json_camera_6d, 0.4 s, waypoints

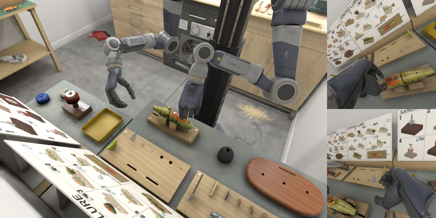R -143 -35 806, 61 76 24, -55 62 -56, 38, tips 15 20 124, 21 73 125, 4 73 125, -13 74 121, -28 76 110. L 78 20 771, -3 66 75, 33 -70 63, 6, tips 15 -32 125, 15 -62 125, 6 -43 74, -10 -40 66, -22 -39 59. Base. Camera 1569, 2 -66 -75
{"right": {"position": [-0.143, -0.035, 0.806], "rotation": [0.571, -0.214, -0.793, -0.548, 0.619, -0.562], "gripper": 0.038, "thumb": [0.015, 0.020, 0.124], "index": [0.021, 0.073, 0.125], "middle": [0.004, 0.073, 0.125], "ring": [-0.013, 0.074, 0.121], "little": [-0.028, 0.076, 0.110]}, "left": {"position": [0.078, 0.020, 0.771], "rotation": [-0.942, -0.270, 0.199, 0.334, -0.700, 0.631], "gripper": 0.006, "thumb": [0.015, -0.032, 0.125], "index": [0.015, -0.062, 0.125], "middle": [0.006, -0.043, 0.074], "ring": [-0.010, -0.040, 0.066], "little": [-0.022, -0.039, 0.059]}, "base": [0.000, 0.000, 0.000]}

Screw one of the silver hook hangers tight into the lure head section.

{"right": {"position": [-0.143, -0.035, 0.806], "rotation": [0.571, -0.214, -0.793, -0.548, 0.620, -0.562], "gripper": 0.038, "thumb": [0.015, 0.020, 0.124], "index": [0.021, 0.073, 0.125], "middle": [0.004, 0.073, 0.125], "ring": [-0.012, 0.073, 0.121], "little": [-0.028, 0.076, 0.110]}, "left": {"position": [0.080, 0.021, 0.773], "rotation": [-0.963, -0.208, 0.170, 0.269, -0.718, 0.643], "gripper": 0.006, "thumb": [0.015, -0.031, 0.125], "index": [0.015, -0.062, 0.126], "middle": [0.006, -0.043, 0.074], "ring": [-0.010, -0.040, 0.066], "little": [-0.021, -0.040, 0.059]}, "base": [0.000, 0.000, 0.000]}
